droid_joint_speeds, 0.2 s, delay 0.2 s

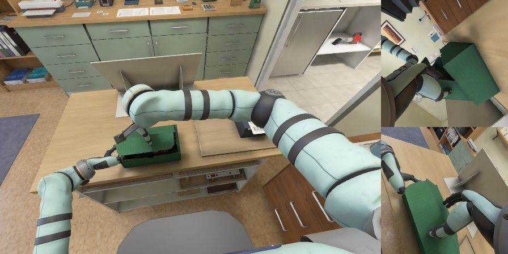R joints 74 17 -66 100 80 -105 98, 406 94 1017, -12 -7 -99, 88 45 -14, 64, tips 12 1 104, 17 77 105, 4 77 105. L joints -6 12 8 110 112 -73 -134, 424 192 952, 94 -30 -16, 29 95 -8, 0, tips 12 -32 103, 17 -41 104, 3 -44 104. Torso joints 329. Base. Head -8 50. Camera 92 -10 1452, 60 -9 -79, -14 -99 1

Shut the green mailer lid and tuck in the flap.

[-0.05, -0.01, -0.03, 0.04, -0.08, 0.01, 0.08, 0.21, 0.000, 0.000, 0.000, 0.000, 0.000, 0.000, 0.000, 0.000, 0.000, -0.01, 0.00, 0.00, 0.02, 0.00, 0.00, 0.00, 1.00, -0.010, 0.052, 0.016, 0.005, -0.065, 0.030, -0.001, -0.012, 0.003, 0.000, 0.000, 0.000, 0.00, 0.00, 0.00]
